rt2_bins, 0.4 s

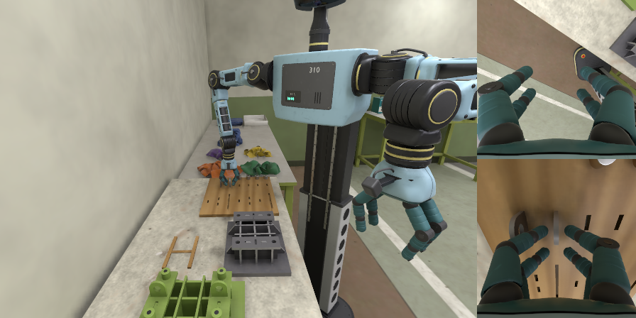R 109 -427 32, 0 0 -100, -73 69 0, 21, tips 18 -19 130, 19 19 130, -19 18 130, -19 -19 130. L 422 378 312, 0 0 -100, -24 -97 0, 63, tips 19 39 131, 19 -40 131, -19 -40 131, -19 40 131. Base. Camera 838 455 583, -63 -70 -35, -73 68 -3

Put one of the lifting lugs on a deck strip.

0 128 128 122 129 128 128 233 128 130 128 128 127 128 128 127 128 128 129 128 128 128 128 128 128 128 112 128 128 128 128 128 128 128 128 128 128 128 128 128 128 128
